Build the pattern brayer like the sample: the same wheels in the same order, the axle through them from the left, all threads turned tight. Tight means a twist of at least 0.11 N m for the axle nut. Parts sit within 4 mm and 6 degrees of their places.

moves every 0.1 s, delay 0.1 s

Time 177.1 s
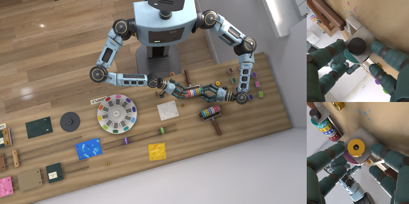C583 R547777300588542475486571569034t519475631i519525631m481525631r481475631e424742320 L580777300413543525515571431033t519525631i519475631m481475631r481525631e633745363

Re498527509
Ri500501500e499533512
R499500500t500509500m500495500r500509500e500528511 Lt500495500i500505500m500505500r500495500
R500500498500497500500t500510500r500510500e500515506 L500499502500497501500
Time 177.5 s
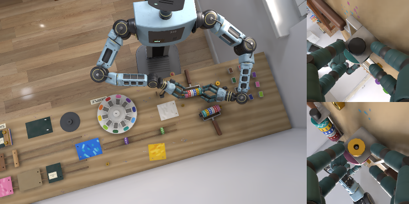C583 R547777300588542475486571569033t519475631i519525631m481525631r481475631e423749322 L580777300413543524515571431033t519525631i519475631m481475631r481525631e633745363

R500500497500496499500t500505500m500495500r500505500e501501500 L500499502500496501500t500495500i500505500r500495500
Rt500499500m500495500r500504500 Lt500495500i500505500m500505500r500495500
Rm500495500 L500500501t500495500i500505500m500505500r500495500
Rt500504499i500496499m500496499r500504499 Lt500500501i500502500m500505500r500495500
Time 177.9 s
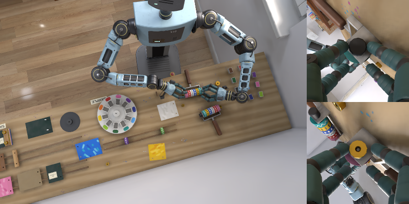C583 R548777299588541478484571569028t519481631i519525631m481520631r481483631e423752323 L581777300412542522517571431022t519519631i519480631m481480631r481520631e634745365

Rt500517494i500477493m500479491r500521491 Lt500491496i500515494m500513495r500487495
Rt500527486i500462481m500466479r500535478 Lt500481491i500530485m500526486r500473486
Rt500524487i500466482m500469480 Lt500477488i500535480m500530482r500470481
Rt500523489i500468484m500478487r500522486 Lt500481491i500531483m500518489r500481489
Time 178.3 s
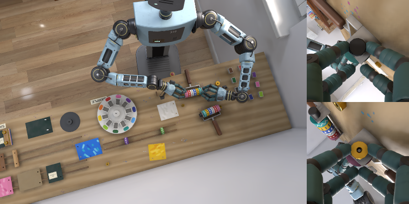C583 R548777299589541479484571569017t519486630i519519630m481506627r481495627e423751323 L581777300412542521517571431018t519517630i519482631m481493627r481507627e634745365

R499499500502500501500t500521490i500469484m500480487r500521487 L500498502497500499500t500480491i500531484m500517491
R499498499509500503500t500520491i500470485m500480488r500520488 L499497503491500497500t500481492i500530485m500516492r500484491
R499497498517500504500i500471486m500481489r500519489 L499496504483500495500m500515492
R500497497523500506500t500519492i500472487m500482490r500518489 L499496505476500494500t500482492i500529486r500485492
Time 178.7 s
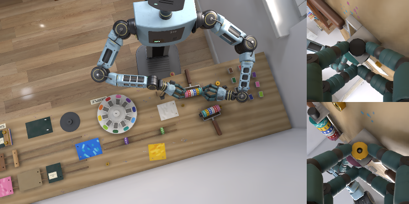C583 R548777299588542480483569571017t519486629i519519630m481506626r481496626e424750322 L580777301412543520517569429017t518516630i519482631m481495626r481505627e635745366

R500497495528500507500t500518492i500473487m500483490r500517490 L499496506472500493500t500483493i500528487m500513493r500486493
R500497494533500508500t500515494i500477490m500486493r500513493 L499496507467500492500i500527487m500512493r500487493
R501497493537500509500t500516493i500476489r500514492 L498496508463500491500t500484493i500526488m500512494r500488493
R501497493541500510500t500515494i500477490r500513493 L498497509459500490500t500484494i500525489m500511495r500488494
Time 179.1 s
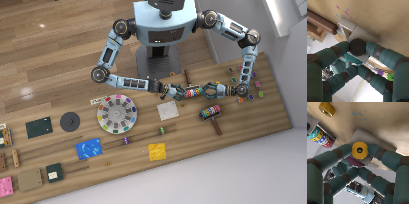C583 R548776298585552493479545587017t518486630i519519630m481506627r481496627e427743319 L580776302415553506522545413017t518516630i519483631m481495627r481505627e638742374

R501497492543500511500i500478491m500487494r500512493 L498497509456501489500
R501498492545500511500 L498498510455501489500t500485494r500489494
R501499492545500510500t501514495i500480492m500489495r500511495 L497500510455501489500i500524489m500510494
R501500493543500510500t501512495i500480492m500490495r500510495 L497501510456500489500i500524490m500509495r500490495
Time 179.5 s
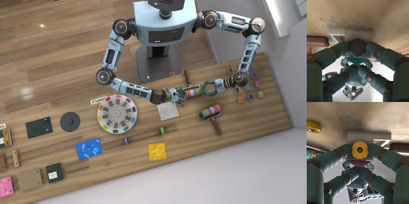C583 R548776295578559519477500597017t518486630i519520630m481507627r481496627e435744315 L580776304422559481524500403017t518516630i519482631m481494627r481506627e642736388

R501500494540500509500t500508497i500486495m500495498r500505498 L498502510459500490500t500486495i500523490
R501500495536500508500t500506498i500489496m500498499r500502499 L498502509463500491500
R500501496533500508500t500503499i500494498m500503501r500497501 L498502508467500492500r500491495
R500502496529500507500 L498503506471500493500
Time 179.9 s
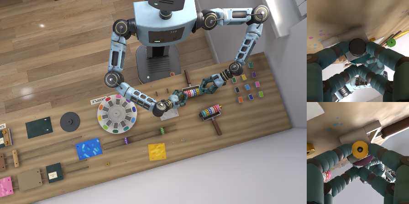C583 R549776293573552545479455587018t518486630i519520630m481507628r481495627e446746313 L579776306428552455521454413018t519517631i519482631m481494627r481506627e643727400

R500501497523500506500t500505499i500492498m500501500r500499500 L499503505477500494500
R500501499515500503500t500507498i500490497m500497499r500503499 L499502503485500495500t500487495i500522491m500508496r500492496
Rt500508497i500488496m500496498r500504498
hold
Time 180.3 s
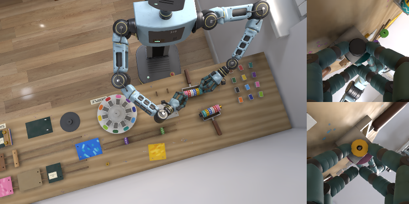C583 R549777292569543558483431571019t519485631i519520630m481509628r481493628e454747312 L579777307431543442517431429018t519517631i519482631m481494627r481506627e642724405

Rm500496498r500504498
Rt500509497i500486495m500495498r500505498
Rt500510496i500484494m500493497r500507497
Rt500506498i500490497m500496498r500504498 Lt500492498i500513496m500505498r500495498
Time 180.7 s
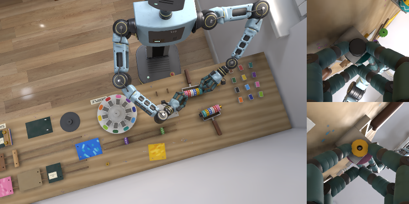C583 R549777292569541559483429569018t519486631i519520630m481508627r481495627e455748312 L579777307432542441516429431018t519517631i519482631m481494627r481506627e642724406

Rt500501500i500499500m500499500r500501500 Lt500499500i500502500m500501500r500499500
Rt500498500i500502500m500502500r500498500 Lt500502500i500498500m500498500r500502500
Rt500496500i500504500m500504500r500496500 Lt500504500i500496500m500496500r500504500
Rt500491500i500508500m500510501r500488501 L499500501t500507500i500492500m500489501r500511501
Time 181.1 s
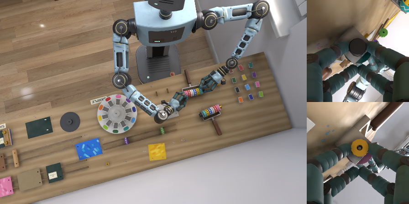C583 R549777293569541559483429569021t519484631i519521631m481508628r481494628e455748312 L579777307432542441516429431021t519518631i519481631m481493628r481507628e642724406

Rt500490500m500512502r500486502 Lt500508499m500487502r500513502
Rt500491500i500503501m500512503r500486503 Lt500504500i500497500m500487503r500513503
Rt500494500i500498500m500509502 Lm500491502r500509502
Rt500498500r500494501 Lm500494502
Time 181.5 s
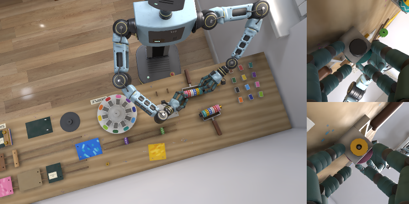C583 R549777293569541559483429569037t519474631i519528631m481519629r481482629e455748312 L579777307432542441516429431035t519526631i519474631m481482629r481519630e642724406

Rt500502500i500498500m500503501r500496501 Lr500503501
R498499501496500500500 L500499501503500501500
R496498502489500498500 L501497500510500503500r500502500
R495497503480500495500m500501500 L503496499519500505500m500499500r500501500
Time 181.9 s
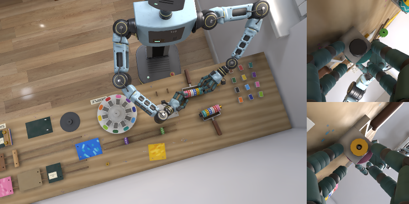C583 R549777293569542559483430569035t519474631i519525631m481524631r481476631e455748312 L579777307431543441516430431034t519525631i519475631m481476631r481524631e642724406

R494496505472500493500 L504495497528500507500
R494495506466500492500 L504496495534499508500
R495496508460500491500 L504496493540499509500
R495496509455500489500 L503497492545499510500
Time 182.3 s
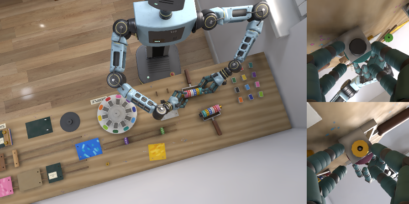C583 R548776293572551547480451585034t519475631i519525631m481525631r481475631e446746313 L580776306428551453520451415034t519525631i519475631m481475631r481525631e642726402

R496497510451500488500 L503498491549499511500e498533452
R496498511450499487500 L502499491551499511500
R496499512450499488500 L501500491551500511500
R497500512452499488500 L500501491549500510500
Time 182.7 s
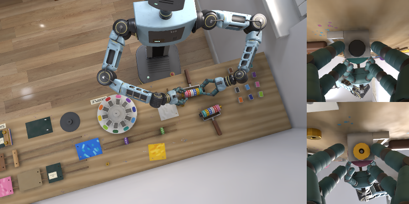C583 R547776295579559517477502597034t519475631i519525631m481525631r481475631e433743316 L581776304421558481524501403034t519525631i519475631m481475631r481525631e642736389

R498500512456499489500 L499502492545500510500
R500501511461499490500 L498502493540500509500
R502501510466499491500 L496503495535500508500
R503501509472499492500 L495503496528500506500
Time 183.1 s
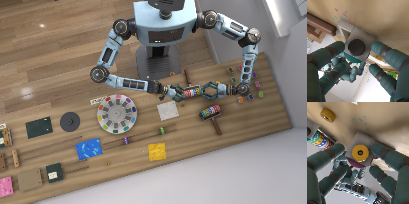C583 R546777297586550487480554582034t519475631i519525631m481525631r481475631e424744320 L581776301414549512520555419034t519525631i519475631m481475631r481525631e636744370

hold
R500499503490500497500 L497500499508500502500
hold
hold
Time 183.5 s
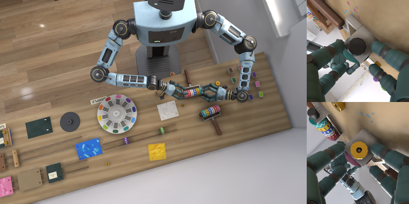C583 R547777299588542479483570569034t519475631i519525631m481525631r481475631e423749322 L580777301412543521518570431034t519525631i519475631m481475631r481525631e634746365

hold
hold
R500500501t500509500i500491500m500491500r500509500 L500499501t500491500i500506500m500505500r500495500
R501500502t500503500i500495499m500495499r500506499 L501499502t500490500
Rt500513496i500480493m500480493r500521493 Lt500495500i500506500m500505500r500495500
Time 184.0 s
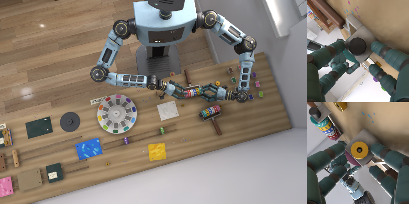C583 R547777299589541478484571568031t519476631i519524631m481524631r481476631e423750323 L580777301412542521517571431031t519524631i519476631m481476631r481524631e634746365

R500500502t500504500i500501500m500496500r500505500 Lt500499500i500506500m500505500r500495500
Rt500500501 Li500501500m500505500r500495500
Rt500504499i500492498m500497500r500503500 Lt500494498i500508497m500507498r500493498
Rt500516493i500473488m500479489r500521489 L499500501t500483493i500525489m500523490r500478490
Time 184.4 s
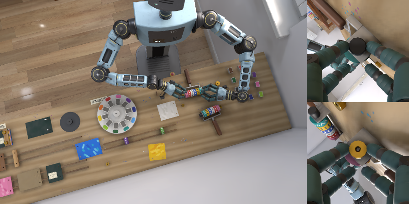C583 R548777299589541478484571568022t519482631i519520630m481514629r481487630e423750323 L581777301412542521517571431021t519519631i519481632m481482631r481518631e634746366

Rt500526486i500460476m500465477r500535476 Lt500474486i500538477m500534479r500467479
Rt500526485i500461475m500470478 Lt500475487i500537478m500529481r500472482
R499499501501500500500t500526487m500473482r500527481 L500499501499500500500t500477489i500535480m500520488r500480488
R499499500507500502500i500462477m500474483r500526482 L500498502493501498500t500479491i500533482m500517490r500483490
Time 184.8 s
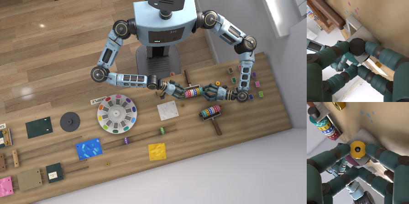C583 R548777299589541479483571568016t519484629i519516630m481505626r481496626e423750323 L581777301412542521517571431017t519516630i519482631m481495626r481505626e634746366

R500498499515500504500t500524488i500463477m500475483r500525482e505477489 L499497504486501496500i500532483r500484491
R500497497522500505500m500475483 L499496505478500494500t500480492i500531484m500515491r500485492
R500496496527501506500t500523489i500464478m500476484r500524483 L499496506473500493500t500481492i500530485m500514492r500486492
R500496494532501508500i500465479r500524484 L499496507468500492500t500482493i500529486m500513493r500487493
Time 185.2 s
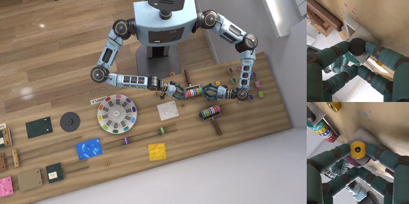C583 R548777299587546484481562576016t519484629i519516630m481505626r481496626e425745320 L581777301413547516519561423017t519516630i519482631m481495626r481505626e636745369

R501496493536500509500m500477485r500523484 L498496507464500491500t500483493i500527487m500512494r500488494
R501497492540500510500 L498497508460500491500i500526488m500511495r500489495
R501497493543500510500t500522490i500465480r500523485 L498497509457501490500t500484494i500525489m500510495r500490495
R501498492545500510500m500478486 L498499510455501489500t500485494i500524489m500509495r500491495
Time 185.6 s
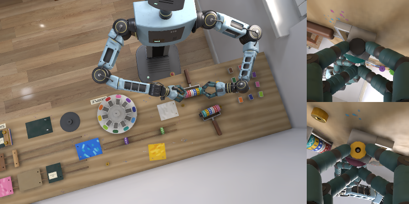C583 R548776297582557502478528593016t518484629i519517630m481505626r481495627e429740316 L580776303418557496523528407017t519516630i519482631m481495627r481506626e640740380

R501499492545500510500 L498500511455501489500t500486495i500523490m500508496r500492496
R502500493544499509500i500466480 L498501510456500489500i500522491
R501501493542500509500t501521490r500522485 L498502510458500490500m500507496r500493497
R501501494538500508500 L498503509462500490500t500487495i500521491m500507497r500494497
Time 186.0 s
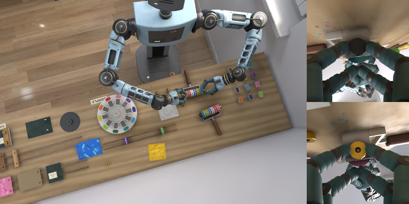C583 R549776295575558531477478595016t518484629i519517630m481505627r481495627e439742313 L580776305424558469523478405017t519516631i519482631m481494627r481506627e643732395

R501502495534500508500t501521491i500466481m500479487r500521486 L498503508466500491500m500506497
R501502496529500507500 L499503507470500492500i500520492
R500502497525500506500 L499503506474500494500r500495497
R500501498517500504500 L500502504482500495500m500505497
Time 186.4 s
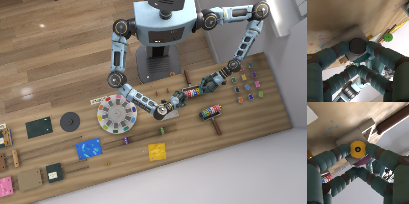C583 R549777293571547553481441579017t519484630i519516630m481506627r481495627e450745312 L579776307430548448519442421018t519516631i519482631m481494627r481506627e642724403

Rt500520491i499468482m500480488r500520487
Ri499469483m500481488r500519488 L500501501
Rt500519492i499470484m500481489 Li500521491m500507497r500494497
Rr500519489 Lt499486495i500522491r500493497
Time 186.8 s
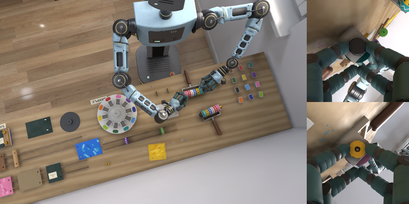C583 R549777293569542559483430569017t519483630i519516630m481506627r481495627e455746312 L579777307431542441516429431018t519516631i519482631m481494627r481506627e642724406

Rm500482489r500518489 Lm500508497r500492497
Rt500515494i500477489m500486492r500514492 Lt500489496i500517493m500506497r500494497
Rt500505498i500492497m500495497r500505497 Lt500496499i500506498m500502499r500498499
R499500501t500499500i500501500m500501500r500499500 Lt501501500i500499500m500499500r500501500
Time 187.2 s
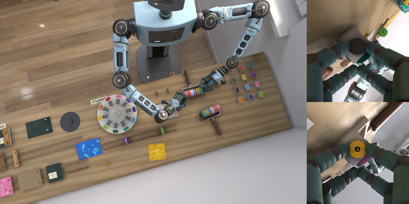C583 R549777293569542559483430569017t519483630i519516630m481506627r481495627e455746312 L579777307431542441516429431018t519516631i519482631m481494627r481506627e642724406

Rt500497500i500503500m500503500r500497500 Lt500503500i500497500m500497500r500503500
Rt500495500i500505500m500505500r500496500 Lt500505500i500495500m500495500r500505500
Rt500492500i500508500m500512502r500487502 Lt500508500i500492500m500487502r500512502
Rt500495501m500514503r500485503 Lt500506500i500495500m500486503r500513503
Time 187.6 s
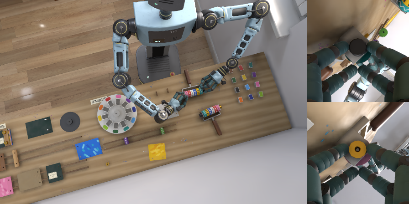C583 R549777293569542559483430569023t519480630i519520630m481509627r481492627e455746312 L579777307432542441516429431024t519520631i519479631m481491627r481509627e642724406

Rt500498501i500503501m500512503r500487503 Lt500503500m500488503r500512503
Rm500508502r500491502 Lm500492502r500508502
hold
Rm500503501 Lr500503501
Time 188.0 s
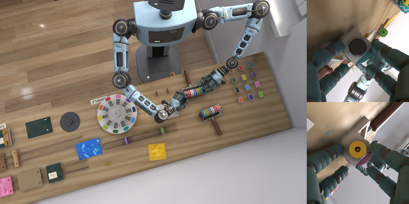C583 R549777293569542559483430569034t519475631i519525631m481523630r481477630e455746312 L579777307431542441516429431034t519525631i519474631m481477631r481522630e642724406

hold
R498499501499500500500 L499499501501500501500
R497498502492500498500 L501498500508500502500
R495497503483500496500 L502497499517500504500
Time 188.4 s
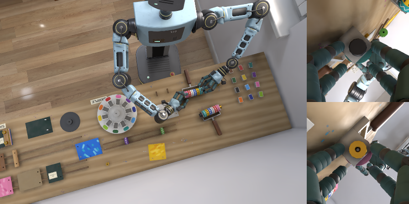C583 R549777293569542559483430569033t519475631i519525631m481525631r481476631e455746312 L579777307431542441516429431034t519525631i519474631m481476631r481524631e642724406

R494496505474500493500 L503496498526500506500m500499500
R494495506468500492500 L504496496532500508500
R494495507462500491500 L504496494538499509500
R495496508457500490500 L504497493544499510500
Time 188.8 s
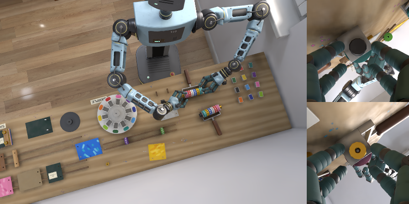C583 R548777293572550548480448583033t519475631i519525631m481525631r481476631e447745312 L580776307428550452519448417034t519525631i519474631m481475631r481524631e642725402

R496497510452500488500 L503497491548499510500e499537454
R496498511450500488500 L503499490551499511500
R496499512449500487500 L502500490551500511500
R497499512451499488500 L500501491550500511500
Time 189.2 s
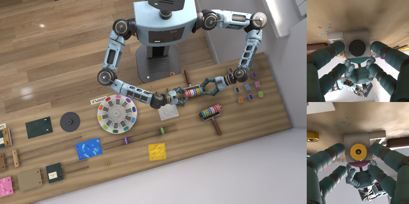C583 R547777295578559520477497597033t519475631i519525631m481525631r481476631e434742315 L582776304422558479524496403034t519525631i519474631m481475631r481524631e642735390

R498500512455499488500 L499502493546500510500
R500500511459499489500 L498502494542500509500
R501501511464498490500 L496503494536500508500
R503501510469499492500 L495502495531500507500
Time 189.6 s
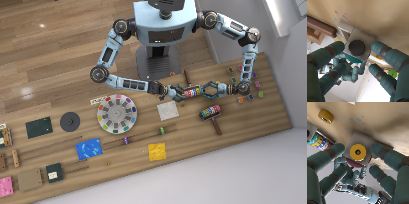C583 R547777297585552491480548586033t519475631i519525631m481525631r481476631e425740318 L582776302415552508521547415034t519525631i519474631m481475631r481524631e638744374

R502501507479499495500 L495502497521500504500
R501500503488500497500
R500499501
hold
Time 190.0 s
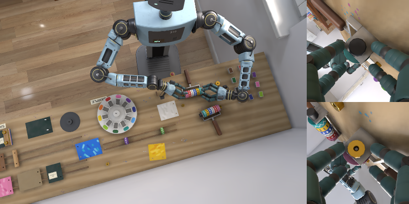C583 R547777299588542479483570570033t519475631i519525631m481525631r481476631e423747321 L581777301412543521518570431034t519525631i519474631m481475631r481524631e634747366

hold
Ri500501500
Rt500505500i500495500m500495500r500505500 Lt500494500i500506500m500505500r500495500
R500500500500499500500r500509500 L500499501500499500500t500490500i500511500m500510500
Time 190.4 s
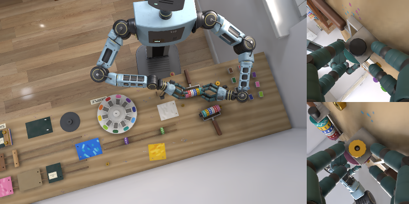C583 R548777299588541479483571568033t519475631i519525631m481525631r481476631e423748322 L581777301412542521518571432034t519525631i519474631m481475631r481524631e634748366

R501500499500498500500t500505500i500495500m500495500r500504500 L500499501500498500500t500495500i500505500m500507500
Rt500505500i500495500m500495500r500504500 Lt500495500i500506500r500495500
Rt500505500i500495500m500495500r500504500 L500499501t499500500i500500499m500503500r500495500
R500500500500499500500t500501500i500498500m500499500r500501500 Lt500499500i500502499m500501500r500499500
